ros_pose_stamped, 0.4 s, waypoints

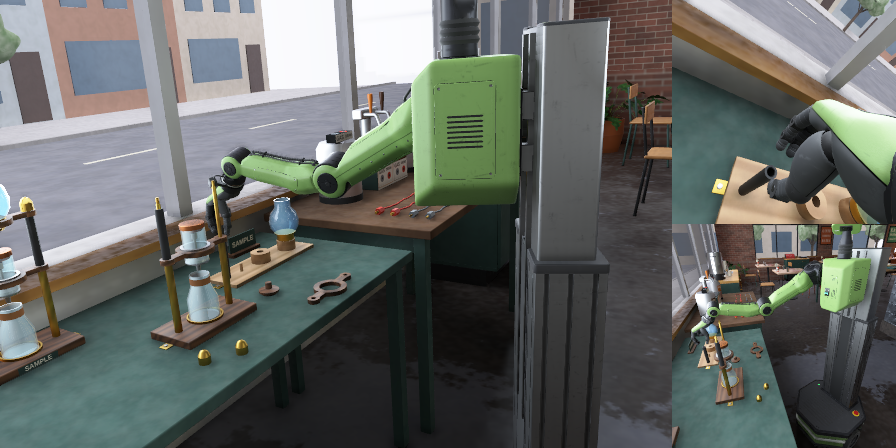R 698 -430 159, 0 0 -100, 80 -60 0, 37, tips 15 21 124, 24 73 125, 6 73 125, -10 40 66. Base. Camera 72 1012 595, 19 -94 -28, -98 -18 -7
pose: {position: {x: 0.6981, y: -0.4298, z: 0.1586}, orientation: {x: -0.894, y: -0.448, z: 0.000, w: 0.001}}
gripper: {position: 0.0374}
thumb: {thumb_x: 0.0145, thumb_y: 0.0210, thumb_z: 0.1242}
index: {index_x: 0.0241, index_y: 0.0735, index_z: 0.1250}
middle: {middle_x: 0.0065, middle_y: 0.0733, middle_z: 0.1252}
ring: {ring_x: -0.0101, ring_y: 0.0401, ring_z: 0.0655}
base: {forward: 0.0000, left: 0.0000, turn_left: 0.000}

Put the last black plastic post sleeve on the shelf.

pose: {position: {x: 0.6981, y: -0.4300, z: 0.0936}, orientation: {x: -0.886, y: -0.464, z: 0.000, w: -0.001}}
thumb: {thumb_x: 0.0147, thumb_y: 0.0208, thumb_z: 0.1243}
index: {index_x: 0.0241, index_y: 0.0730, index_z: 0.1250}
middle: {middle_x: 0.0068, middle_y: 0.0727, middle_z: 0.1251}
ring: {ring_x: -0.0101, ring_y: 0.0401, ring_z: 0.0656}
